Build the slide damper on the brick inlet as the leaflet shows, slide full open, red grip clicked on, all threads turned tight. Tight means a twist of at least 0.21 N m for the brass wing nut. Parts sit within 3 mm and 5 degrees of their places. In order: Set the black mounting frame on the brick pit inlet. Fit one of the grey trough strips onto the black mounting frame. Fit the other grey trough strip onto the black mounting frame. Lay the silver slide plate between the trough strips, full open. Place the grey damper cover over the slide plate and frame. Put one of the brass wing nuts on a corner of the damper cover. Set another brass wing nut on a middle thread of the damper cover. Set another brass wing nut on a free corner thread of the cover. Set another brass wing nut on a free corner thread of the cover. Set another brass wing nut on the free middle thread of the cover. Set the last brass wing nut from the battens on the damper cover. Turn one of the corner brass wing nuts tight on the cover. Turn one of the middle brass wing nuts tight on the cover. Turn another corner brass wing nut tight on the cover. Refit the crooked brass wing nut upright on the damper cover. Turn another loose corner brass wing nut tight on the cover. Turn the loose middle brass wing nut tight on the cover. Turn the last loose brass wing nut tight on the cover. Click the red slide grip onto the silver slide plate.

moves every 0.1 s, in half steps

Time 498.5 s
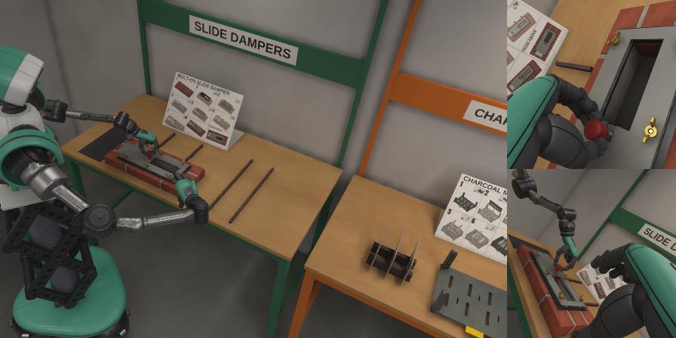C541 R447792542470577557465436568096t515492624i521602625m504603625r487603621l473598605e395762476 L398828644500600500407500463018t515471624i523439625m507439625r490457556l478459551e293786657

L500506500
L500504500
L500504500
hold
L500502500
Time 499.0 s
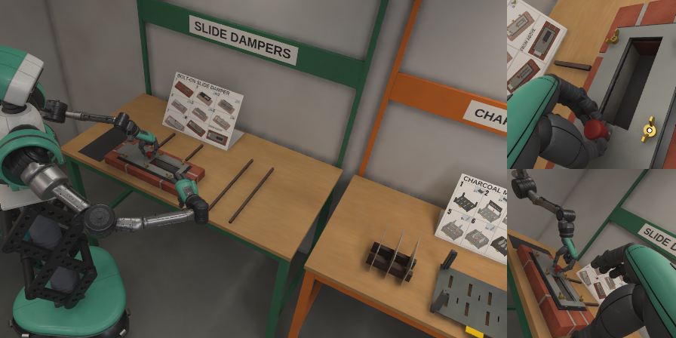C541 R447792542470577557465436568096t515492624i521602625m504603625r487603621l473598605e395762476 L399829644500600500407500463018t515471624i523439625m507439625r490457556l478459551e293786657

hold
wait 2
Lt501488497i499505499m499506498
Lt500499500i500501500m500501500
Lt500501500i500499500m500499500
Lt500501500i500498500m501498500
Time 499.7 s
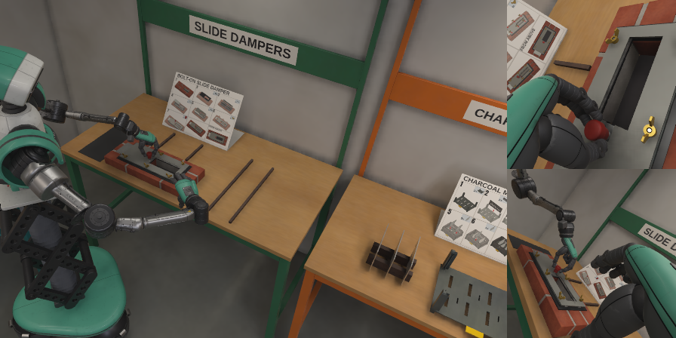C541 R447792542470577557465436568096t515492624i521602625m504603625r487603621l473598605e395762476 L399829644500600500407500463021t515474624i524438625m507437625r490457556l478459551e293786657

Lt500501500i500498500m500498500
Lt500502500i500497500m500497500
Lt500508500i500491500m500491500r500502504l500500502
Li500490500m500490500l500501503
Li500492500r500502507l501502506
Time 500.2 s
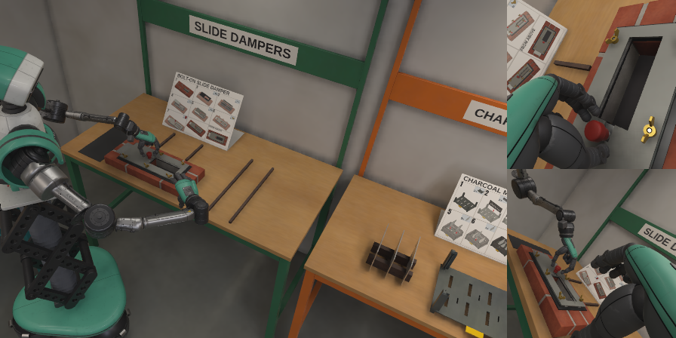C541 R447792542470577557465436568096t515492624i521602625m504603625r487603621l473598605e395762476 L399829644500600500407500463038t515481624i524428625m507427625r490459559l478459553e293786657

Lr500500504
Lr500500504l500500503
Li500499500l500500502
L500490500r500500502l500500502
L500474500
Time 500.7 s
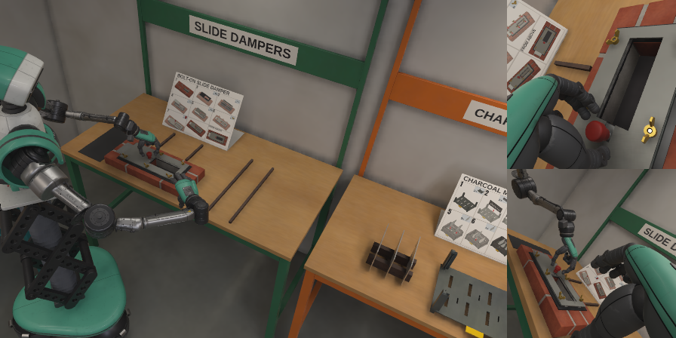C541 R447792542470577557465436568096t515492624i521602625m504603625r487603621l473598605e395762476 L399828644500600500407500463042t515482624i524425625m507425625r490459565l478461559e293786657

L500462500r500501501
L500458500r500501501
L498468499
L498484499
L500494500
